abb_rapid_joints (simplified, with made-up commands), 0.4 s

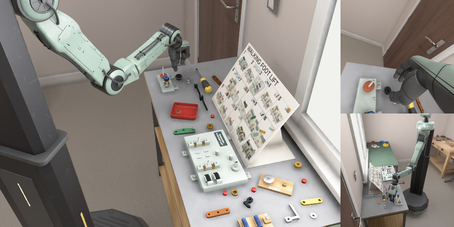R joints 18 22 79 13 -65 -21, 713 -144 91, 3 0 -100, 100 2 3, 42, tips 19 25 149, 31 87 150, 8 87 150, -13 49 79. Torso joints 735. Base. Camera -578 -664 965, 70 31 -65, 37 -93 -5
MoveAbsJ [18.2,22.1,79.2,13.2,-64.6,-21.1], v10, fine, tool0;
g_MoveTo 42.3;
Set_thumb [19.0,25.2,149.1];
Set_index [31.0,86.6,150.3];
Set_middle [8.3,86.7,149.9];
Set_ring [-13.3,48.6,79.5];
Set_torso [734.7];
Set_base [0.0,0.0,0.0];

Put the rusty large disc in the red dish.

MoveAbsJ [13.0,17.2,88.6,9.4,-68.3,-14.7], v200, fine, tool0;
g_MoveTo 42.2;
Set_thumb [19.2,24.7,149.1];
Set_index [31.0,86.7,150.3];
Set_middle [8.3,87.2,149.9];
Set_ring [-13.2,48.3,79.1];
Set_base [-0.1,0.0,0.0];
